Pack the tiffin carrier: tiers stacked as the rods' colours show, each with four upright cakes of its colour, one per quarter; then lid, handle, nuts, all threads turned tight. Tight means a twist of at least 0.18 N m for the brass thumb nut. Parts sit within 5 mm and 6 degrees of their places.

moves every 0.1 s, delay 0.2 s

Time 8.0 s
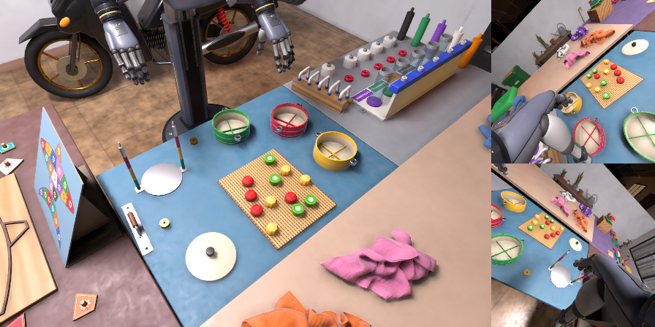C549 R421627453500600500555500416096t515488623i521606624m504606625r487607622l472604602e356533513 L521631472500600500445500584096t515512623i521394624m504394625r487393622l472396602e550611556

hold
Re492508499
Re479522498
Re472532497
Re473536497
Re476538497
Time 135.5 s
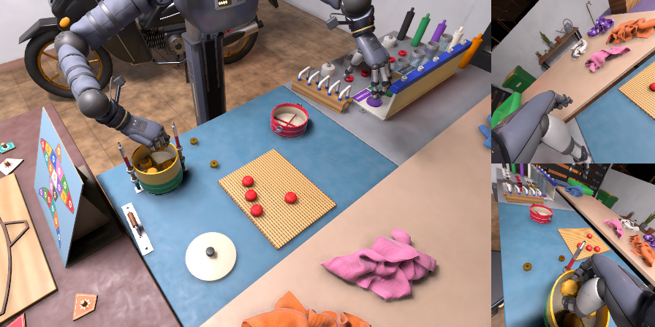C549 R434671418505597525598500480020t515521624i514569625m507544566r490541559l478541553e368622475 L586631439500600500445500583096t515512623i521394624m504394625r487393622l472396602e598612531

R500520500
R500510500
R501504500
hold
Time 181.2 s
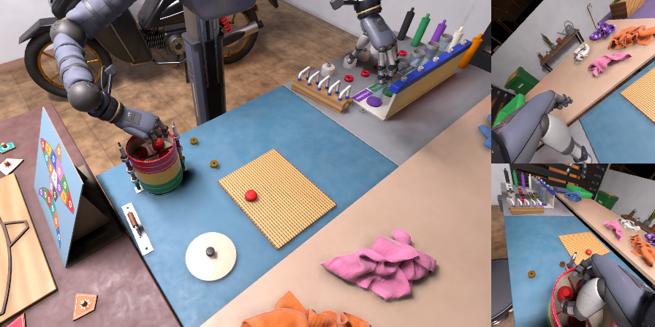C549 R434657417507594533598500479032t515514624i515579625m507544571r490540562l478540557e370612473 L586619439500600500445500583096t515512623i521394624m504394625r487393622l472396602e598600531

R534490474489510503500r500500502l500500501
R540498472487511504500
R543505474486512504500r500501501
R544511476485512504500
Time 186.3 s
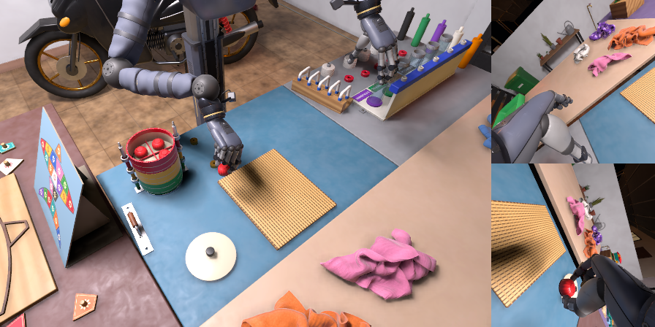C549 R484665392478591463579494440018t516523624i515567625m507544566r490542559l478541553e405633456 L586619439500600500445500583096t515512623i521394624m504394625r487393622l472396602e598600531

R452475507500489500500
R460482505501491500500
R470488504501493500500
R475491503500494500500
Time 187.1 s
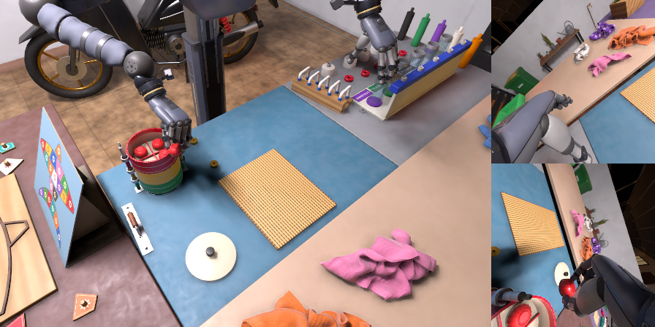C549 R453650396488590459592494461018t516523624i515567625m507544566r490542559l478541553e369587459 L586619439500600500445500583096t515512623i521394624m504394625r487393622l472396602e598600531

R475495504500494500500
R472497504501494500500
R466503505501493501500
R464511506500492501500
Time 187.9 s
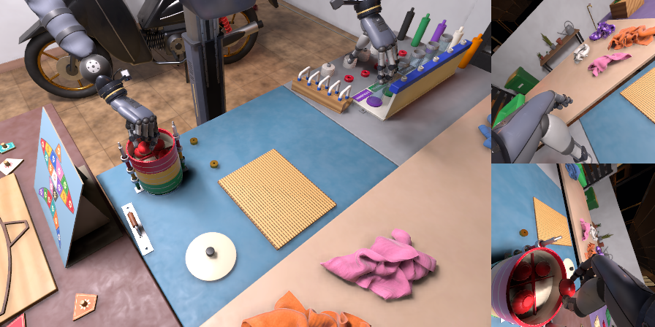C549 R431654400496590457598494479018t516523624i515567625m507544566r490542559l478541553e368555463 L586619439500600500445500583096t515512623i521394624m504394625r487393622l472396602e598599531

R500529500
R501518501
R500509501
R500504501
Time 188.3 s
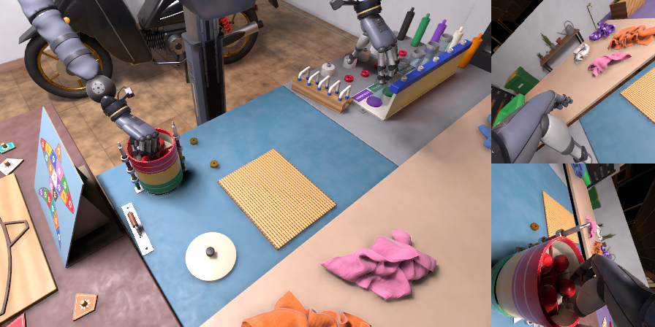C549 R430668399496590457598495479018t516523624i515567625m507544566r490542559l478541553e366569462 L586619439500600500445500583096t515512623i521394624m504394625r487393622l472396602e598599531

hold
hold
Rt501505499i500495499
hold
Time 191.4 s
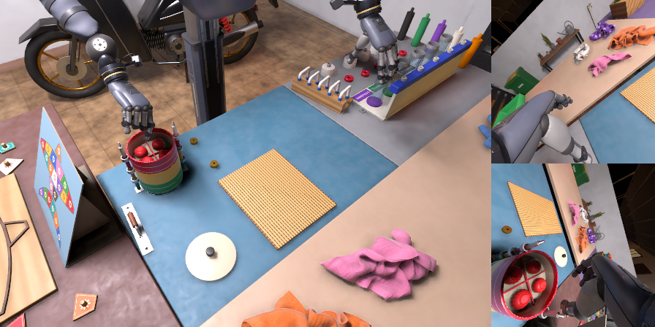C549 R428644402482589458587495451032t515514624i515579625m506544574r490540566l479539559e365551470 L586619439500600500445500583096t515512623i521394624m504394625r487393622l472396602e598600531

R498507504499518502500
R498507504499518502500
R498507504498518502500
R498507503498518502500
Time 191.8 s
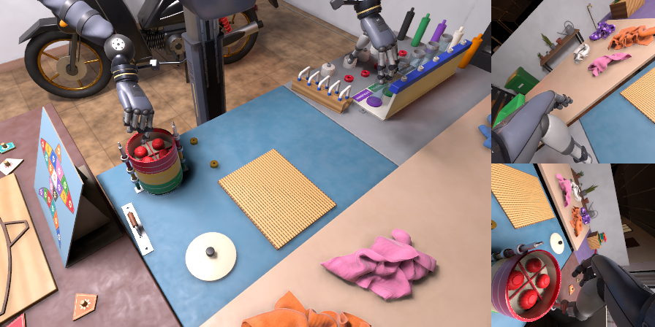C549 R427647404469588463571495430032t515514624i515579625m506544574r490540566l479539559e364558468 L586619439500600500445500583096t515512623i521394624m504394625r487393622l472396602e598600531

R498508503499518502500
R498508503499518502500
R498508503499519502500
R497508503499519502500
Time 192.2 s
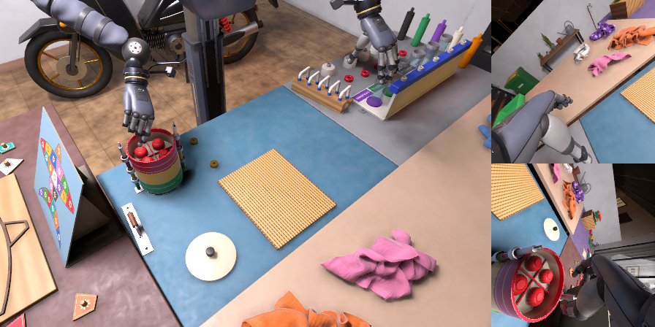C549 R426650405458586471550495413032t515514624i515579625m506544574r490540566l479539559e366568462 L586619439500600500445500583096t515512623i521394624m504394625r487393622l472396602e598600531

R497509503499518503500
R498510504500518503500
R498511503500518502500
R497512503500518502500
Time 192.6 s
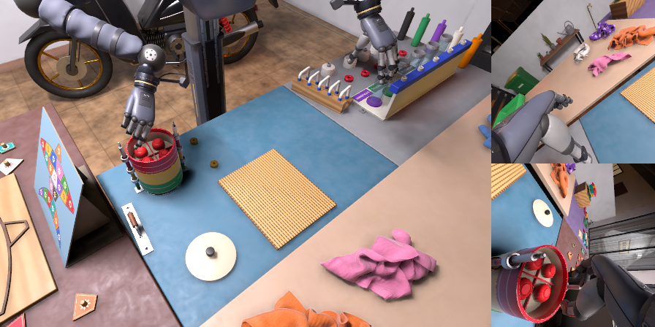C549 R424654407449584483524495403032t515514624i515579625m506544574r490540566l479539559e369579457 L586619439500600500445500583096t515512623i521394624m504394625r487393622l472396602e598600531

R497514503500517503500
R498515503500515503500
R498516502500513502500
R499516501500508501500
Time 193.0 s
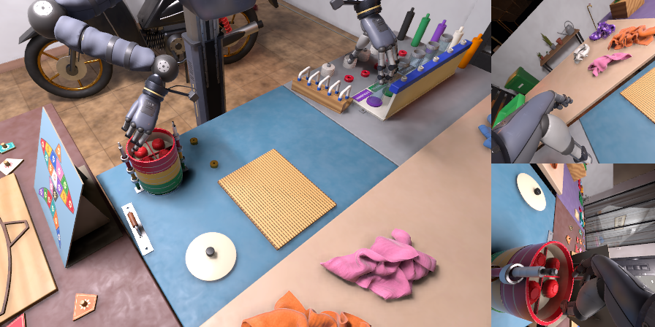C549 R423659409444583497498495400032t515514624i515579625m506544574r490540566l479539559e375591452 L586619439500600500445500583096t515512623i521394624m504394625r487393622l472396602e598600531

R499515501500504500500
R499510501
R500504500
R500501500
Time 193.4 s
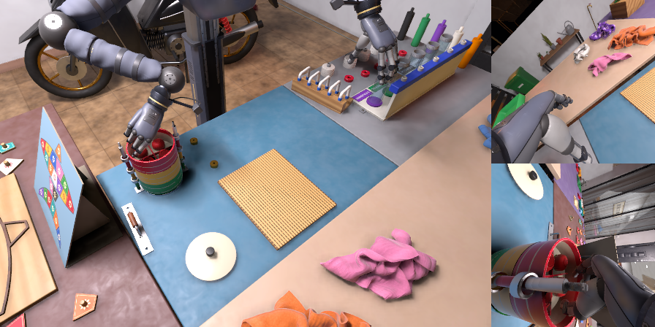C549 R422666410443582503487495401032t515514624i515579625m506544574r490540566l479539559e379598450 L586619439500600500445500583096t515512623i521394624m504394625r487393622l472396602e598600531

hold
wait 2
R501502500t500505500i500495500
R501505500500500501500
R501506500i500495500
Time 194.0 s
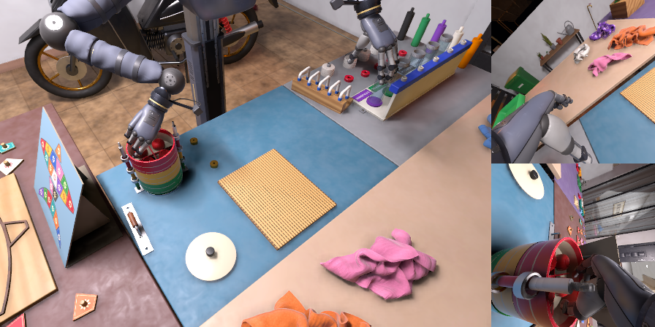C549 R422666409443582503488495401032t515514624i515579625m506544574r490540566l479539559e379598450 L586619439500600500445500583096t515512623i521394624m504394625r487393622l472396602e598600531

R500506500t500504500i500495500
R500505500i500495500
R500504500t500503500i500495500
Rt500503500i500495500
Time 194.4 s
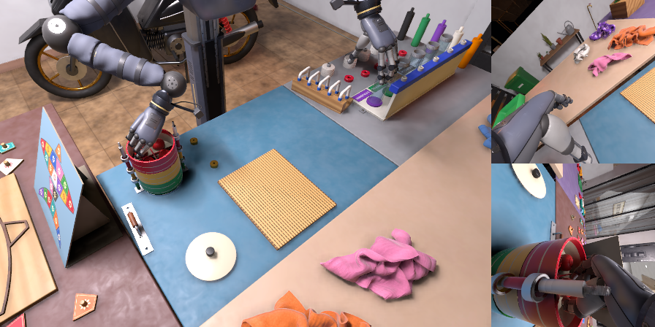C549 R422669409442582503488495401023t515520624i515572625m506544574r490540566l479539559e380600450 L586619439500600500445500583096t515512623i521394624m504394625r487393622l472396602e598600531

Rt500501500i500498500
Rt500504500i500495499m500500498r500500498l500500498
Rm500500497r500500497
Rt501506499i501494499m500500497l501500497
Ri501494499m500500497r500500497
R500500501m500500497r500500497l501501498
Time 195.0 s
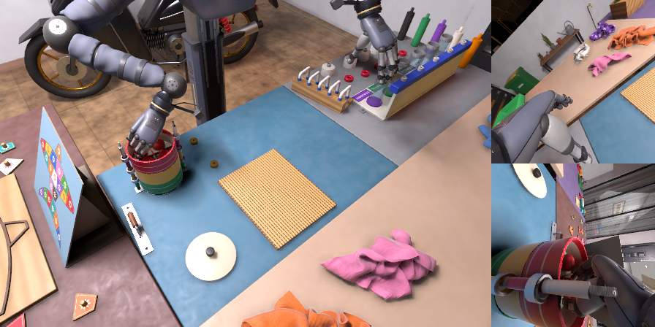C549 R423669409442582503488495401020t515521624i515570625m506544572r490540564l478539558e380600450 L586619439500600500445500583096t515512623i521394624m504394625r487393622l472396602e598600531

R500500503m500500497l500501498
R500501504t500505499i501494499m500500497r500501498
R500501503l500501499
R500500502
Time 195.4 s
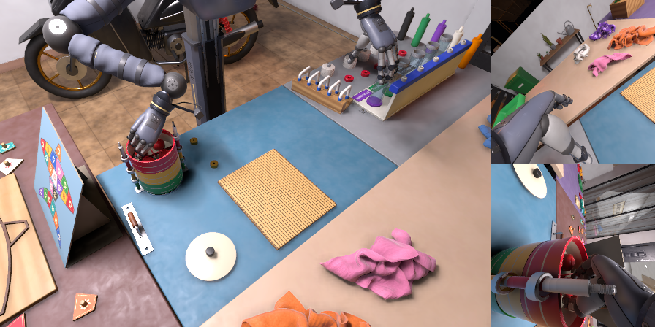C549 R423669410442582503488495401019t515523624i515569625m506544568r490540561l479540555e380600450 L586619439500600500445500583096t515512623i521394624m504394625r487393622l472396602e598600531

hold
hold
hold
Rt500502500i500497500
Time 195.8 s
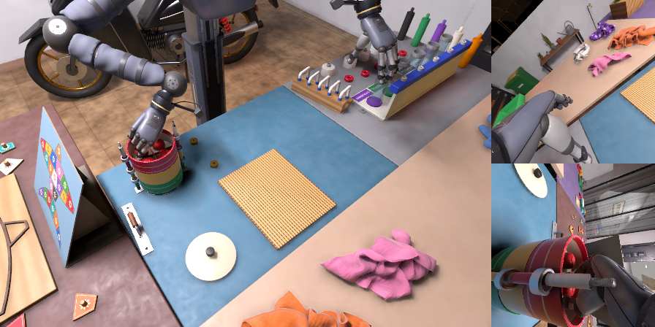C549 R423670411442582503488495401018t515523624i515569625m506544566r490541560l479541554e380600450 L586619439500600500445500583096t515512623i521394624m504394625r487393622l472396602e598600531

R500499500t500499500i500501500
Rt500498500i500502500
R500497500t500497500i500503500
R500489500t500496500i500504500
R500479500t500492500i500509500m500500502r500500502l500499501
R500467500t500494500i500508500m500500505r500499503
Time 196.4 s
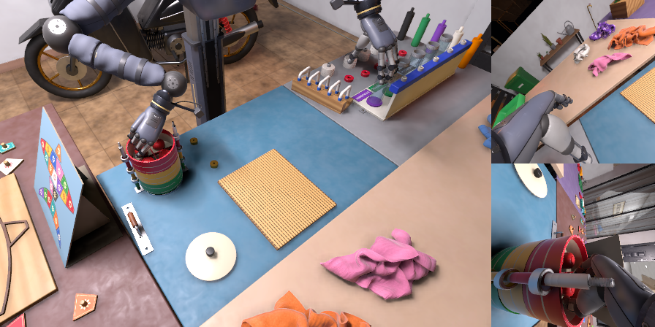C549 R423669411442582503488495401021t515521624i515571626m506544566r490541560l479541554e380600450 L586619439500600500445500583096t515512623i521394624m504394625r487393622l472396602e598600531

R500458500m500500506r500499505l500499502e493478499
R500455500m500500505r500499503
R500459501l500500502
R500468501r499500502
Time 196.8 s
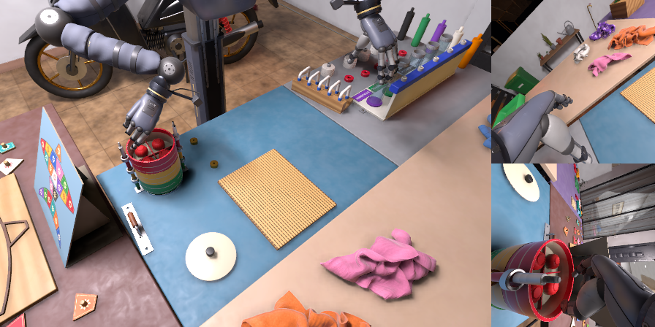C549 R423656411443582503488495401032t515514624i515579626m506543571r491540563l479540555e378594450 L586619439500600500445500583096t515512623i521394624m504394625r487393622l472396602e598600531

R500477500m500500501l500500502
R500489499r500500501
Rl500500502
R500500500
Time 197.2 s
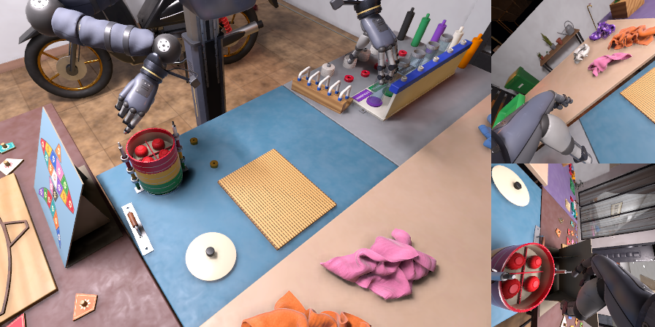C549 R423642411443582503488495401033t515514624i515580626m506543574r490540566l478540557e376588451 L586619439500600500445500583096t515512623i521394624m504394625r487393622l472396602e598600531

hold
Rl501499500
Rt500497501i500504501m500500505r500500501
Rt500489501i502513501m499503521r500498512l501498506
Rt500481500i504519500m498525542r498512541l501500525
Rt500479498i505517498m498549542r497539553l497524545
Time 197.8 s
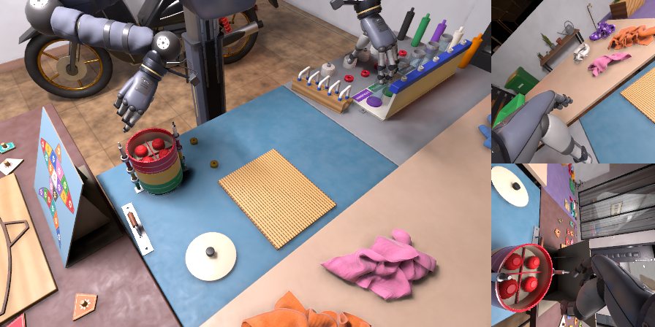C549 R423641411442582503488495401034t515513624i515581626m506543575r490540566l479539559e376588451 L586619439500600500445500583096t515512623i521394624m504394625r487393622l472396602e598600531

Rt500485498i504513498m499557527r496565539l491558538
Rm500534509r500548516l493559517
Rm500518500r501524500
Rm500507499r501512498l500514495
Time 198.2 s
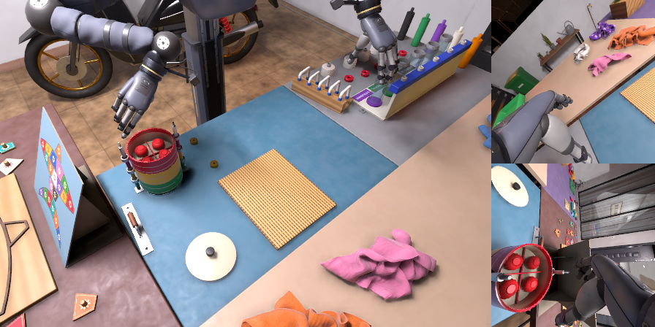C549 R423641411442582503488495401090t515490624i520602625m504588625r487576622l475563607e376588451 L586619439500600500445500583096t515512623i521394624m504394625r487393622l472396602e598600531

R501500499t500503501i500492501m500497499r500502498l500493503
R505502493499500498500t500511501i500483501m500488500r500491499l500491504
R511504485498500496500i500485501m500488500r500490499l501490504
R518506476498500494500t500512500i500487500m500488500r500489500l501488501
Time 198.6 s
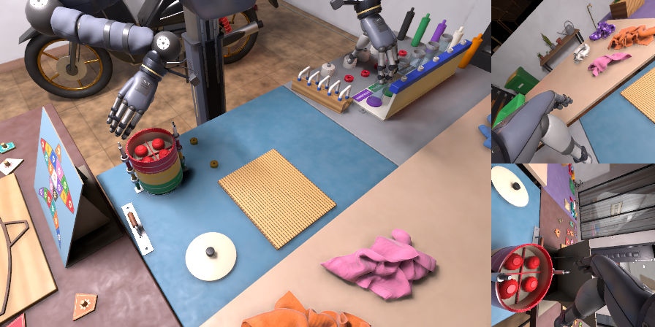C549 R423641411442582503488495401096t515489623i521603624m504604625r488604622l472599605e376588451 L586619439500600500445500583096t515512623i521394624m504394625r487393622l472396602e598600531

R523508469497500493500t500511500i500487500m500488500r500488500l500488500
R527511463496499491500t500513500i500488500m500488500r500488500l500490499
R529513461495499490500t500512500i500490500m500488500r500488500l500497500
R530513460495499490500t500511500i500495500m500490500r499490500l500497500e523518488
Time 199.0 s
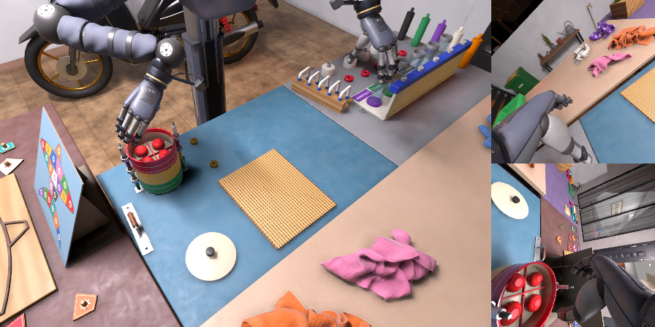C549 R430644401449586501487493401067t515504624i521583625m504587625r488588622l473581610e381593447 L586619439500600500445500583096t515512623i521394624m504394625r487393622l472396602e598600531

R530514460495499491500t500509500i500497500m500495500r500495500e524516488
R530515460495500491500t500503500m500497500r500497500e525516489
R530516460495500490500t500499500m499500500e526516490
R529517460494499490500t500503500i500497500m500498500
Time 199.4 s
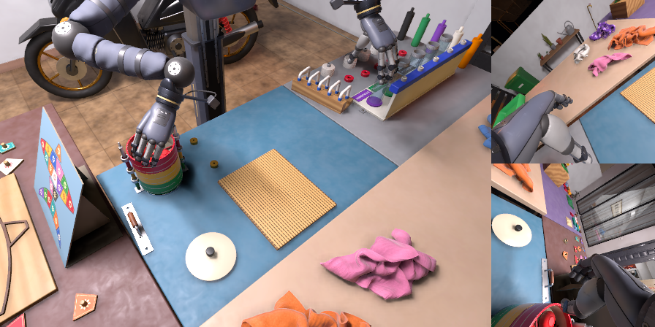C549 R444650384462592495487489402041t515518624i521574625m504574625r487575622l473576609e391601442 L586619439500600500445500583096t515512623i521394624m504394625r487393622l472396602e598599531

R528519461494499490500t500502500i500499500m500499500r500499500
R528520462495499491500t500505500i500498500
R528522462495500491500t500501500i500502500
R528524463495500491500
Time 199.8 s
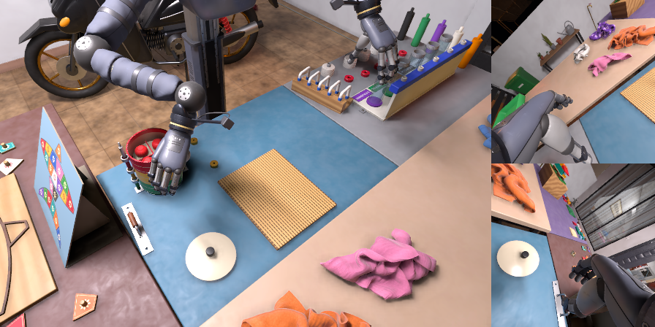C549 R457657367475596488485484402037t515520624i521571625m504573625r488574622l473575609e403608438 L586619439500600500445500583096t515512623i521394624m504394625r487393622l472396602e598600531

R527527464495499491500t500499500
R525531467495499492500e539509496
R521535471495500493500
R515537480496500495500
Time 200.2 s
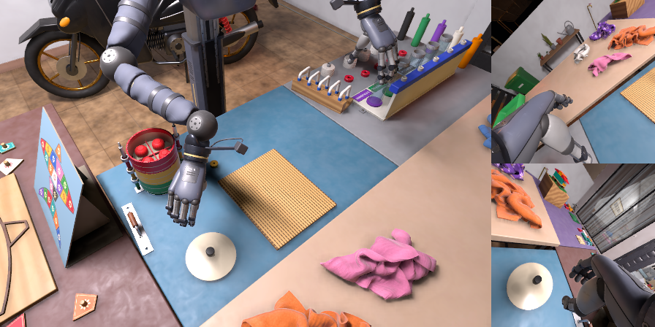C549 R470668350488598483483481403037t515521624i521573625m504573625r488573622l473575609e419614436 L586619439500600500444500583096t515512623i521394624m504394625r487393622l472396602e598600531

R509536489497500497500
R503528495498500498500
R500519499
R499510500
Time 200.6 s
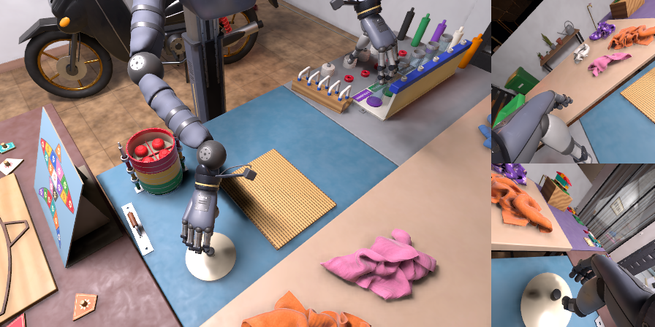C549 R477683341495598479482478404037t515521625i521573625m504573625r488573622l473575609e435618436 L586619439500600500445500583096t515512623i521394624m504394625r487393622l472396602e598599531

R500505500
hold
hold
hold
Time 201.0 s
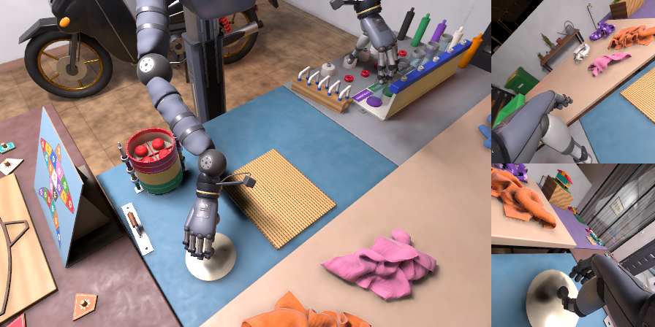C549 R477689341496597478482477404037t515521625i521573625m504573625r488573622l473575609e439619437 L586619439500600500445500583096t515512623i521394624m504394625r487393622l472396602e598599531

hold
R499505500t500505500i500496500m500496500r500496500l500495500
R499510500i500495500m500495500r500495500
R500512500t500505500i500495500m500495500r500495500l500495500
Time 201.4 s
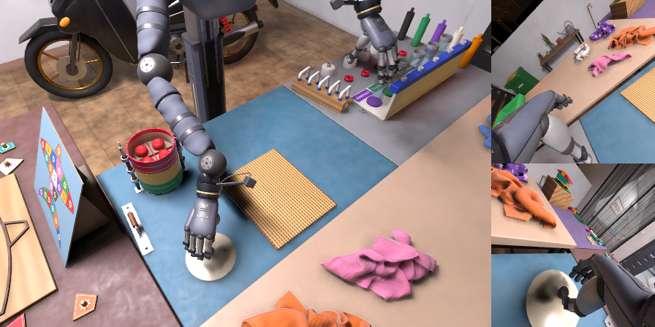C549 R477689341496597478482477404037t515521625i521573625m504573625r488573622l473575609e439619437 L586619439500600500445500583096t515512623i521394624m504394625r487393622l472396602e598599531

R501512500t500505500i500495500m500495500r500495500l500495500
R501511501t500504500i500495500m500495500r500495500l500495500
R501508501t500505500i500495500m500495500r500495500l500495500
Rt500505500i500495500m500495500r500495500l500495500
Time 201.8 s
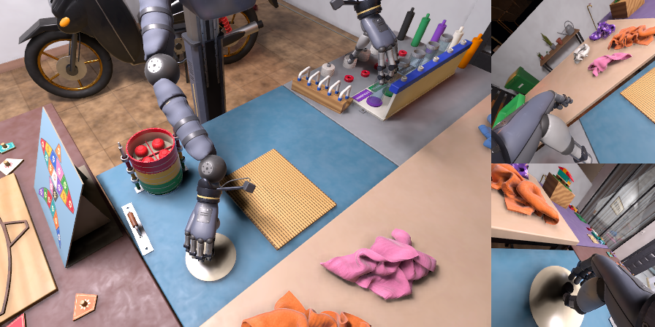C549 R477694341496597478482477404024t515527625i521567625m504566625r488567622l472568609e444620438 L586619439500600500445500583096t515512623i521394624m504394625r487393622l472396602e598599531

Rt500499500i500500499m500495500r500495500l500495500
Rt500503499i500497499m500499500r500495500l500495500
Rt501510497i500493498m500499499
Rt501517495i499490498m500498498
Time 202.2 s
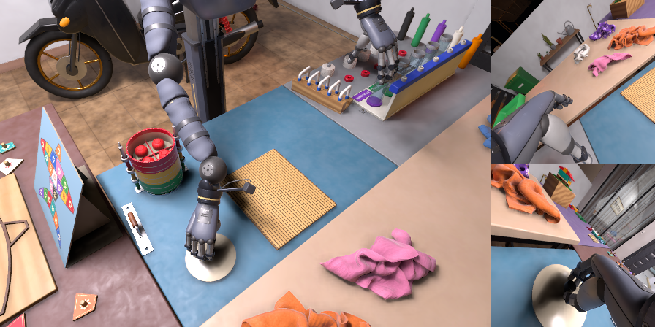C549 R477695341496597478482477404019t515529625i521565625m504561626r488560622l472562609e446620439 L586619439500600500445500583096t515512623i521394624m504394625r487393622l472396602e598599531

Rt502518494i499489497m500496498
Rt502517495
Rt502516495m501495498
R499499500
R499490500
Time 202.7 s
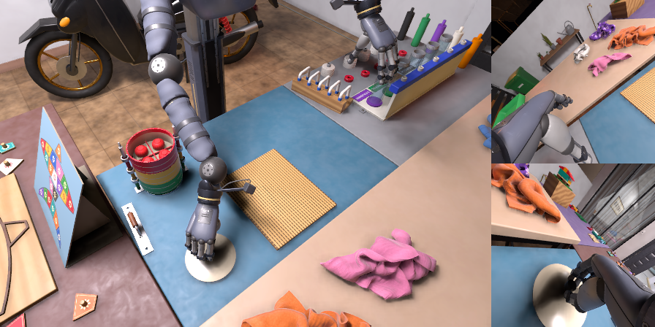C549 R477696341496597478482477404016t515532624i521565626m503562625r488558622l472559609e446620439 L586619439500600500445500583096t515512623i521394624m504394625r487393622l472396602e598600531

R500479499
R500467499
R499459502e469490493
R496458507501498500500e463489494
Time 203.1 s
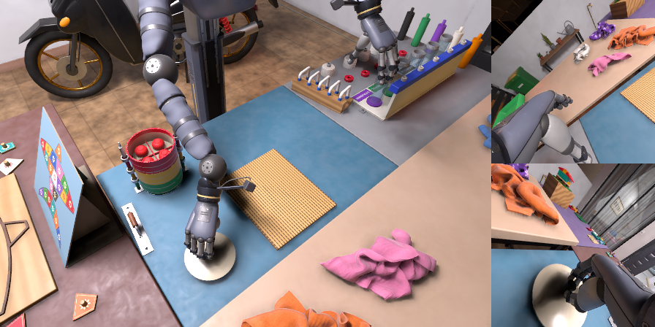C549 R477692341496597478482477404016t515532624i521565626m504562625r488558622l472559609e442620438 L586619439500600500445500583096t515512623i521394624m504394625r487393622l472396602e598600531

R492460512501497500500e459490497
R485462521500495500500e450490502
R481463529500493500500
R477464534500491500500
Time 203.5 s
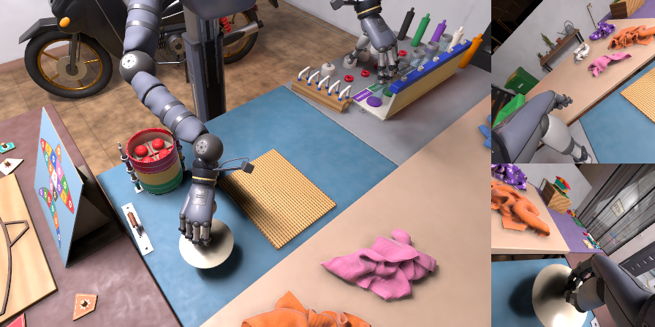C549 R475675343496597478484478404016t515532624i521565626m504562625r488558622l472559609e426616436 L586619439500600500445500583096t515512623i521394624m504394625r487393622l472396602e598600531

R476466536501491500500
R476469537501491500500
R476471538501490500500
R475472539500490500500
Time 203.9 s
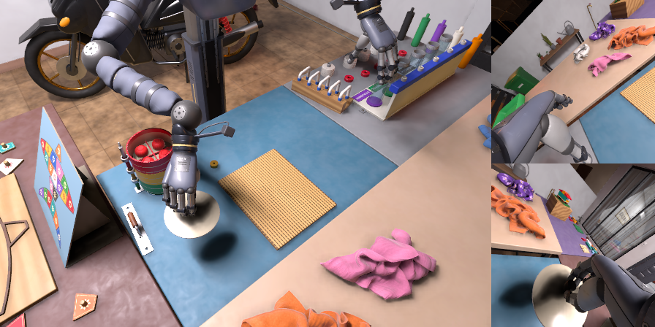C549 R466659357498597477495477403016t515532624i521565626m504562625r488558622l472559609e402610439 L586619439500600500445500583096t515512623i521394624m504394625r487393622l472396602e598599531

R474473539500490499500
R473475540501490499500
R473476540501490500500
R473477541501490500500
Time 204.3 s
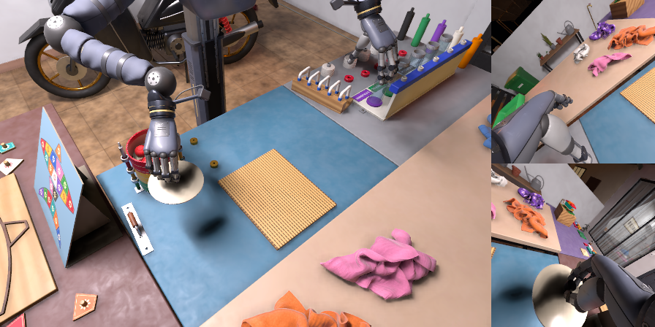C549 R455648373502597477509477403016t515532624i521565626m504562625r488558622l472559609e381596448 L586619439500600500445500583096t515512623i521394624m504394625r487393622l472396602e598599531

R473479541501490500500
R473483542500490500500e482435536
R473487541500490499500e485442541
R475493536501491499500
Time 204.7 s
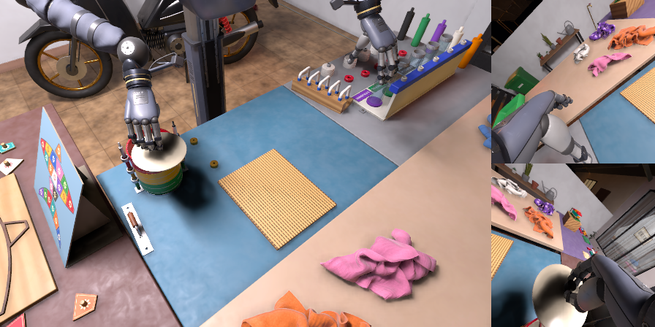C549 R444638391505597478524477405016t515532624i521565626m504562625r488558622l472559609e367570460 L586619439500600500445500583096t515512623i521394624m504394625r487393622l472396602e598599531

R479500530501492500500
R487507519501495500500
R494510509501497500500
R498508503
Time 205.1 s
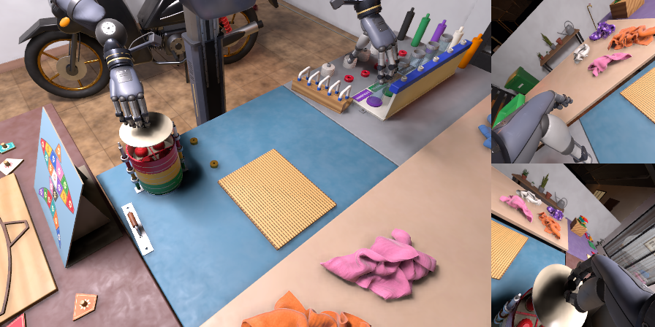C549 R433635406508597479536477410016t515532624i521565626m504562625r488558622l472559609e363551475 L586619439500600500445500583096t515512623i521394624m504394625r487393622l472396602e598599531

R499504501
hold
R500500501
hold
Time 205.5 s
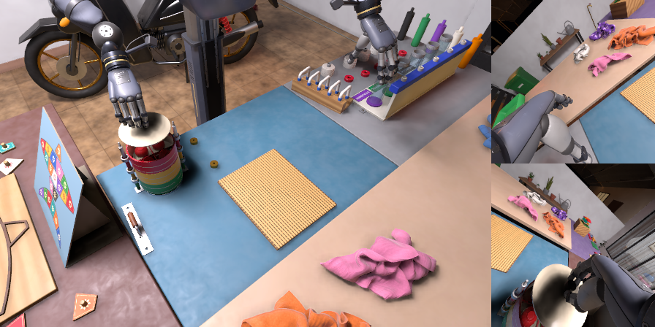C549 R431638409509598480539478410016t515532624i521565626m504562625r488558622l472559609e362551476 L586619439500600500445500583096t515512623i521394624m504394625r487393622l472396602e598599531

hold
hold
R499506502500500499500
R499514503501500498500
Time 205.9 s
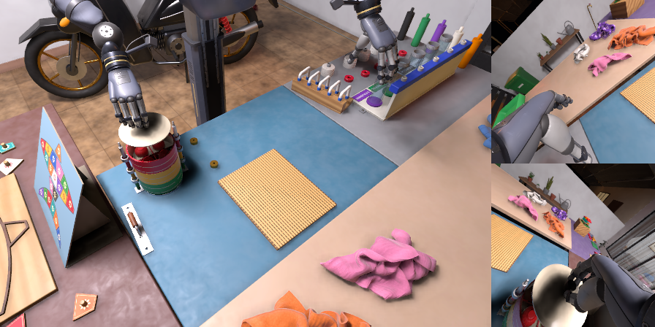C549 R431639409509598480538478410016t515532624i521565626m504562625r488558622l472559609e362551476 L586619439500600500445500583096t515512623i521394624m504394625r487393622l472396602e598599531

R500521502
R499525501
R500524500t501515495i500488496
R500520500
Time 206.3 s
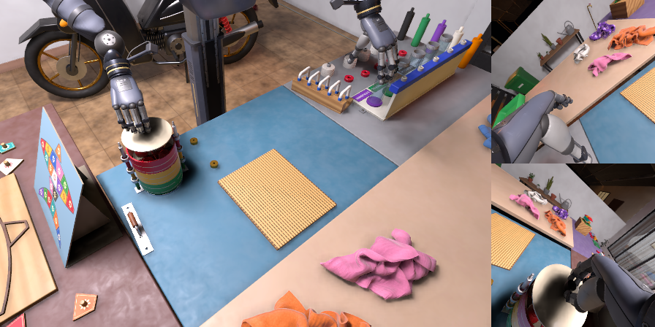C549 R431646410510598481538478410016t515532624i521565626m504562625r488558622l472559609e361555475 L586619439500600500445500583096t515512623i521394624m504394625r487393622l472396602e598599531

R500515501
R500510501
R500504500
R500501500
